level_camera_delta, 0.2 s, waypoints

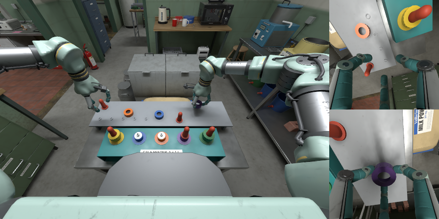R 204 496 463, 0 100 0, 67 0 74, 48, tips 0 -33 146, 28 16 146, -28 16 146. L -322 397 366, 0 100 -1, 18 -1 -98, 62, tips 0 39 146, 34 -20 147, -34 -19 146. Base. Head 0 50. Camera 620, 0 77 64, 100 0 0

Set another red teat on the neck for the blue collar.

R489441478500462500485t500516495i481489492m519489492 L462509557501478501499t500500500i500500500m500500500 B500500500
